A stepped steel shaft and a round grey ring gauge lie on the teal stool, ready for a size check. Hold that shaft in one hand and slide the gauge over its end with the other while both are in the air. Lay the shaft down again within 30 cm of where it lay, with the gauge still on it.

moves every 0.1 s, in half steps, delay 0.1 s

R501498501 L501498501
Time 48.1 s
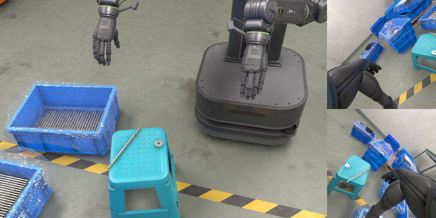C543 R451639466500600500475500403081t513490603i518589604m503590605r489590602l476588586e467568556 L551643424500600500525500597081t513510603i518411604m503410605r489410602l476412586e617617488

Rm500499500
Ri498500500m500484499r500491501l500498501
Ri496500500m500463488r500464495l502480506
Ri496500500m501453468r502446473l505455497
Ri497500500m502465463r502457456l506449473
Rl503468461
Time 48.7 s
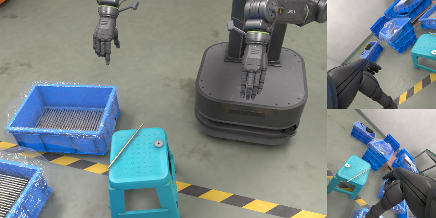C543 R451639466500600500475500403065t513490603i514589604m504545584r490542587l479553589e467567556 L551643424500600500525500597081t513510603i518411604m503410605r489410602l476412586e617617488

Rm501496489l502490471
Rm500499495l500500486
Rm500500496r500500496
Rr500501497l500501498 Lm500501500
Rr500501497l500500499 Li498500500m500516499r500509501l500502501
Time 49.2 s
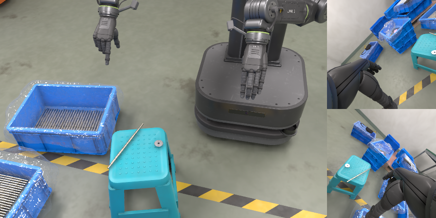C543 R451639466500600500475500403061t513489603i513589604m505536563r491533557l482532551e467567556 L551643424500600500525500597081t513510603i518411604m503410605r489410602l476412586e617617488

Li497500500m500537488r500536496l502520506
Li496500500m501547468r502554473l505545497
Li497500500m502535463r502544457l506551473
Lr502520462l504532460
Lm501504489l501510469
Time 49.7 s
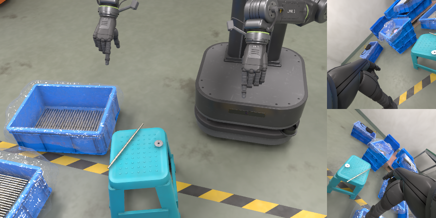C543 R451639466500600500475500403061t513489603i513589604m505537563r491534556l482533550e467567556 L551643424500600500525500597061t513510603i513411604m505463569r491467564l482468564e617617488

Lm500501495l500500488
Li500501500m500500496r500499496l500500496
R504492490500492500500t500506501i500495501e491496492 L496492499494506503500t500494501i500506501e511502489
R507484476500478500500t500509500i500490498e481488479 L487478496489518506500t500491500i499510496e528502471
R512470456500460500500t500512495i500487493e468478461 L473458493483532511500t500489495i500511491e536502454
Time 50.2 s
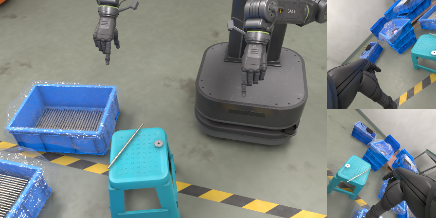C543 R451639465500600500477500403056t513493604i513585605m505537563r491534556l482532550e467567556 L551642423499600499527502596054t513507604i513418606m505464563r491466556l482468551e618617488

R515460439500444500500t500513488i500487486e456466440 L456438491478546514500t500487488i500508488
R519452423500432500500t500511487i500489489 L438420489478558514500t500489488i500508489
R523446413499422499500t500511491i500490494 L419404488479568513500t500495493i500503494
R519444418499426501500t501511496i501490499e451442396 L414404491485566510500t500496496i500503497
R512448428499434501500t501510499i501495500e475488420 L421412492490558507500t500494499i501505499m500500499r500500499l500500499e479468398
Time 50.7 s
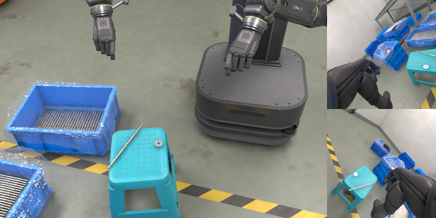C543 R455630449500600501526501403024t513514591i513563592m505537563r491534556l482532550e455556538 L537626421487598486562519576031t513491592i513431592m505464563r492466556l482468550e621615473

R509452439497442500500t501504500i501495500e497540441 L428422497494548506500t500499499i500501500r500500499e485458387
R513454438499442499500i500496500 L429424498497546503500t500500499r501500500e484442370
R520452428499434499500t500499500i500496500 L417418497500550500500r500500501l501500500e470418356
R523448419500428500500t500501500 L411412497500552497500m500500501e457396355
R522450423500432500500t500504500e514546382 L414416497501548496500e455388372
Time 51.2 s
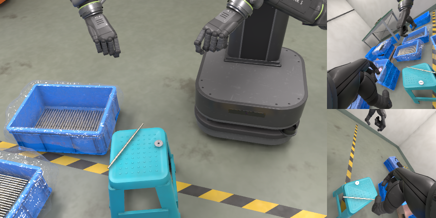C543 R457622437500600500561500421016t514518591i514557592m505536563r491534556l482532550e455565527 L522612420482598488582521553028t513489591i513433592m505464562r492466556l482468550e617607453

R519454435500442500500t500504499i501496499m500500499l501500499e507512392 L429428498503540497500e458392397
R514462452499456501500t500501500i500499500l501500500e503492417 L445442499503532497500e465406424
R511470463499466501500t500501500i500501500e502488435 L458454500504524499500e473422445
R508478472499476501500e501486450 L466464500503518497500e477440463
R505484480500482500500m500500501e500486463 L476474502503512500500e481456476
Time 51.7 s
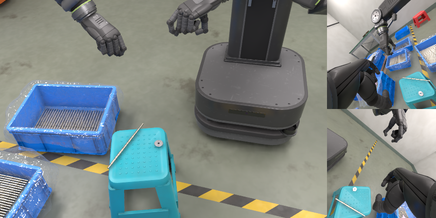C543 R460614425500600500586500450012t514522591i514557592m505536562r491534555l482532550e457569505 L508599420483598494594518530028t513489590i513432592m505464563r492466556l482467550e608584431

L486484500
L496492501500504500500
R503496500 L500496500500502500500
L501498501
hold
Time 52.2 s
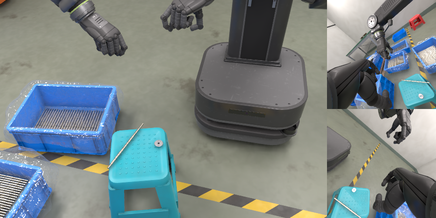C543 R460613423500600501589500453012t514522591i514557592m505536563r491534555l482533550e457568502 L506597420484599495595517527028t513489590i513432592m505464563r492466556l482467550e607581429

hold
hold
R501496501
R503496503 L504498501
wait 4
R503500500 L501502501
R503506500e500510497 L501508501e497508500
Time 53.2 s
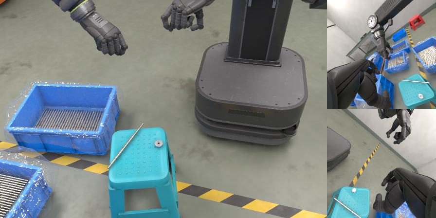C543 R460613423500600501588500453012t514522591i514557592m505536563r491534555l482533550e457568503 L506597420483598495595517527028t513489590i513432592m505464563r492466556l482467550e607581429

R503516500e501520499 L501516501e497518500
R501528501e501530499 L501526501e497530500
R501536501e501540499 L501536501e497538500
R501546501e501548499 L501546501e499548501
R501554501e501556499 L501556501e499554501
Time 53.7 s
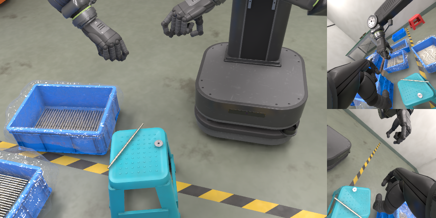C543 R461618423500600500588500453012t514522591i514557592m505536563r491534555l482533550e457572503 L506602420483598495595517527028t513489590i513432592m505464563r492466556l482467550e607585429

R501564501e503560497 L501564501e500560503
R501562501e503560497 L501564501e500560503
R501560501e503558497 L501560501e501558501
R501554501e501556499 L501556501e500554500
R501554501e501556499 L501554501e500554500
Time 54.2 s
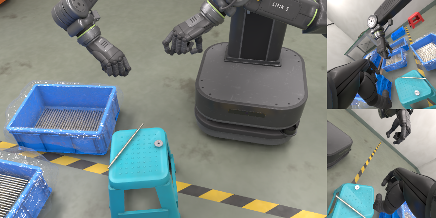C543 R460631423500600501588500453012t514522591i514557592m505536563r491534555l482533550e457583503 L506615420483598495595517527028t513489590i513432592m505464563r492466556l482467550e607597430

R501550501e501556499 L503550500e499552499
R501550501e501556499 L503550500e499554501
R503548500e501554499 L501548501e497552500
R503552500e501554499 L501552501e499554501
R501552501e500554497 L501552501e497552500
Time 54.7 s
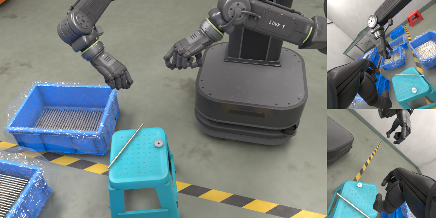C543 R461643423500600501588500453012t514522591i514557592m505536563r491534555l482533550e457597503 L506627420483598495595517527028t513489590i513432592m505464563r492466556l482467550e607610430

R500552500e501554499 L501552501e500554500
R500552500e501556499 L501554501e500554500
R501552501e501556499 L501552501e500554500
R501550501e500556500 L501552501e499554501
R501550501e500554500 L501550501e497552500
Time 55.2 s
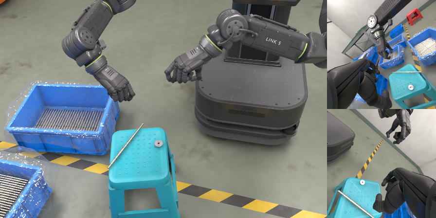C543 R461653423500600501588500453012t514522591i514557592m505536563r491534555l482533550e457606502 L506637420483598495595517527028t513489590i513432592m505464563r492466556l482467550e607619430

R501552501e501554499 L501552501e499554501
R501552501e501554499 L501550501e500552500
R501550501e501554499 L501550501e500552500
R500550500e501554499 L500552500e500552500
R501548499e501554499 L501550499e499552499
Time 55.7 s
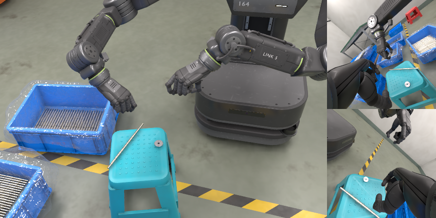C543 R460665423500600501588500453012t514522591i514557592m505536563r491534555l482533550e457619503 L506649420483598495595517527028t513489590i513432592m505464563r492466556l482467550e607632430

R503550500e501554499 L500550500e499554499
R501554501e500556500 L501552501e500556500
R501556501e500558500 L501556501e499558501
R501556501e501558499 L501558501e499558501
R501554501e501558499 L503556500e500556500
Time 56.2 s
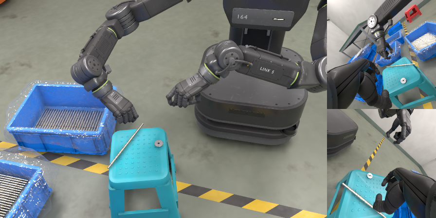C543 R461676423500600501588500453012t514522591i514557592m505536563r491534555l482533550e457628502 L506659420483598495595517527028t513489590i513432592m505464563r492466556l482467550e607641429

R500552500e501556499 L501554501e500554500
R500550500e501556499 L501550501e500554500
R500550500e501554499 L500550500e497554500
R501548501e500554500 L500548500e497552500
R501542501e500552500 L500542500e497550497
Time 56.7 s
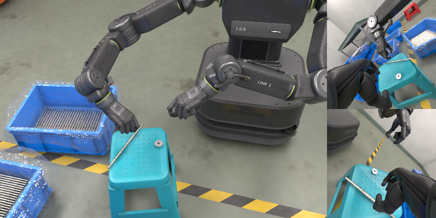C543 R460688423500600501588500453012t514522591i514557592m505536563r491534555l482533550e457642502 L506672420483598495595517527028t513489590i513432592m505464563r492466556l482467550e607655430

R501534501e500544500 L501534501e497542497
R500524500e500532500 L501524501e499530499
hold
hold
R503502500
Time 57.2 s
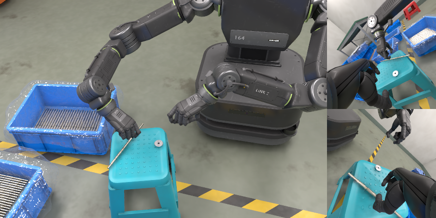C543 R460693423500600500588500453012t514522591i514557592m505536563r491534555l482533550e457648503 L506676420483598495595517527028t513489590i513432592m505464563r492466556l482467550e607661429

hold
hold
hold
R501510501
R500520503e500502500
R500530503497500500500e499500501
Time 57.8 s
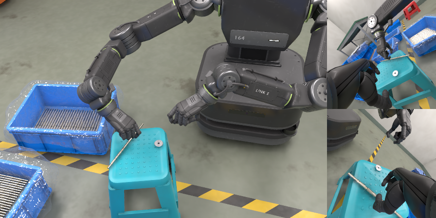C543 R461694423500600501588500453012t514522591i514557592m505536563r491534555l482533550e457648502 L506677420483598495595517527028t513489590i513432592m505464563r492466556l482467550e607661429

R499534501e497496500
R500534500e499496499
R500530500e500498497
R501524501
R501518501
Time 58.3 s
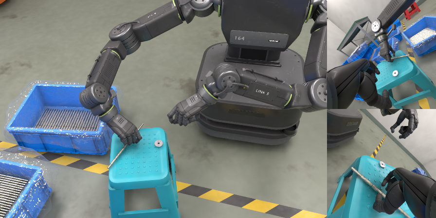C543 R461701423500600499588500453012t514522591i514557592m505536563r491534555l482533550e457647502 L506677420483598495595517527028t513489590i513432592m505464563r492466556l482467550e607661429

R501512501
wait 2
R499504501
R500502503t501502500i500498501
Rt500505500i500496501
R501500501
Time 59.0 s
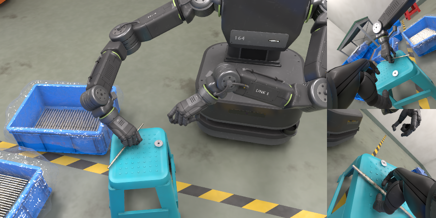C543 R461702423500600499588499453011t514523590i515556591m505536563r491534555l482533550e457648502 L506677420483598495595517527028t513489590i513432592m505464563r492466556l482467550e607661429

Ri500496501
Ri500496501
Ri500496501
Rt500501500i500496500
Rt500502500i500496500
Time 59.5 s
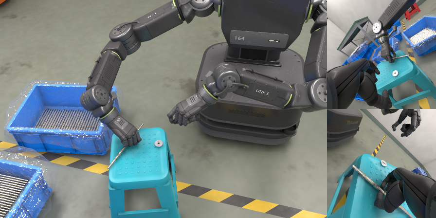C543 R461702423500600499588499453004t514527590i515551591m505536563r491534555l482533550e457648502 L506677420483598495595517527028t513489590i513432592m505464563r492466556l482467550e607661429

Rt500503500i500496500
Rt500503501i500496501
Rt500501499i500499499
R499502501t501506496i501494496m500500498r500500498l500500498
Rt502511493i502490493m500500497
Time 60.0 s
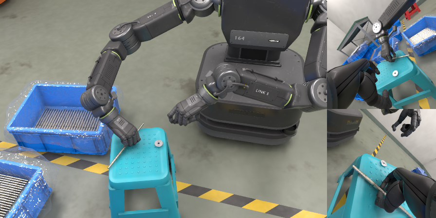C543 R461702423500600499588499453000t514529591i515547592m505536563r491534555l482533550e457648502 L506677420483598495595517527028t513489590i513432592m505464563r492466556l482467550e607661429

Rt502512494i502489494r500500497l501500498
Ri502489494m500500497l501500498
R501494501m500500497r500500498
R500486500t502511495r500500498l500500498e497488500
R500474500500504500500m500500497r500500498l500500498e492478500
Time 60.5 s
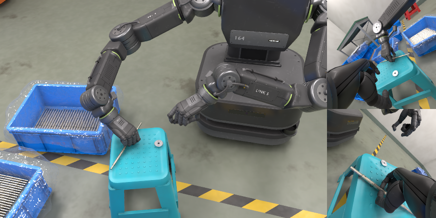C543 R461702424500600499588500453000t514531589i516546591m505536558r492534552l483533547e457648503 L506677420483598495595517527028t513489590i513432592m505464563r492466556l482467550e607661429

R499458499501508499500
R496446499503518494500m500500497r500500498l500501498
R491438497504528490500
R486436497504542484500
R482438496505554480500m500501499r500501498l500501499
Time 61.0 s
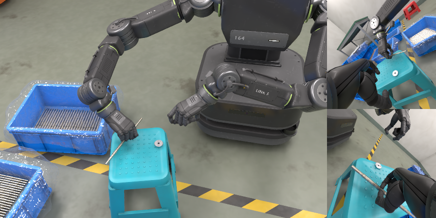C543 R460693423504600501583498444000t514531589i516546591m505536554r492534549l482534544e455642505 L506677420483598495595517527028t513489590i513432592m505464563r492466556l482467550e607661429

R477444495507562476500
R477450495508564474500
R477456495508564474500
R479462496507564476500 L497500500
R479466496507566476500 L477506500501500496500e476480496
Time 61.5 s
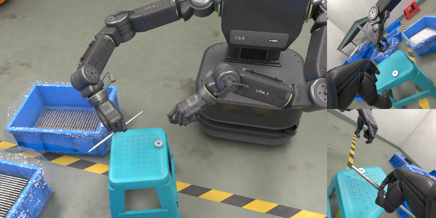C543 R456682422521598501550490414000t514531589i516546591m505537553r492535548l482534543e453637512 L506677420483598495595517527028t513489590i513432592m505464563r492466556l482467550e607661429

R479468496507566476500 L453514499503500489500e450456493
R479470496507566476500 L425528497505500483500e419428497
R479472496507564476500 L409538495505500480500e398416510
R479474496507564476500 L415546495504500482500e400424522
R480474497507562476500 L432546495503500486500e415442529
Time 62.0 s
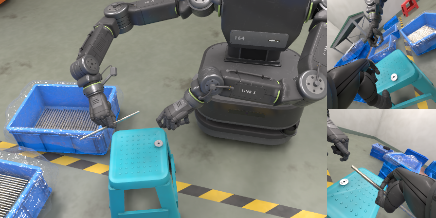C543 R452677421535594494508490401000t514531589i516546591m505537553r492535548l482534543e452633518 L496681420492600498596508527028t513489590i513432592m505464563r492466556l482467550e596651429

R483478497507556479500 L453544496501500490500e435460529
R486482497505546483500 L470538496e455476523
R489486497504536487500 L483532497500498497500e470490519
R492488500503528489500 L492528500e483500514
R494492500503522491500i503488492m500500499r500501499l500501499 L497522500
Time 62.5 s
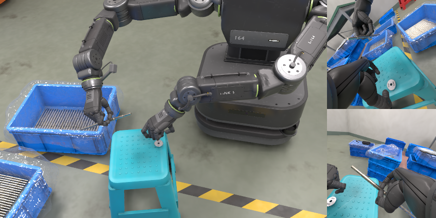C543 R448673420544588483470497405000t514531589i516546591m505537553r492535548l482534543e451629522 L486690419500600500596500527028t513489590i513432592m505464563r492466556l482467550e583643434

R497492500503516494500 L499516501
R499494501501510499500
R500496500
R500498500500502500500
R500498500
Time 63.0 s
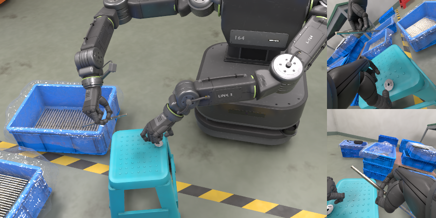C543 R448672420545587479459499409000t514531589i516546591m505537552r492535547l482535542e451627523 L485694419500600500596500527028t513489590i513432592m505464563r492466556l482467550e582644435

hold
hold
L500508500
L500518500
L499528501
L499530501
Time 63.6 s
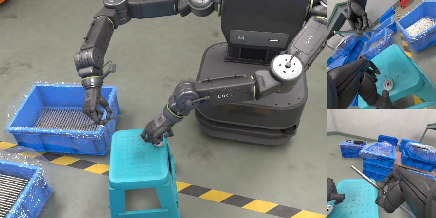C543 R447672420546587479459500409000t514531589i516546591m505537552r492535547l482535542e451628523 L485696419500600500596500527028t513489590i513432592m505464563r492466556l482467550e581645436

L500530500
L500526500
L500520500
L501514501
L501508501
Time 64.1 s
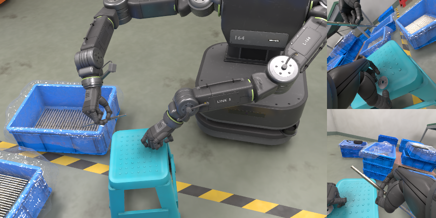C543 R447672420545587479459500409000t514531589i516546591m505537552r492535547l482535542e451628523 L485701419500600500596500527028t513489590i513432592m505464563r492466556l482467550e580647438

hold
hold
Rt503510496r500501500
hold
hold
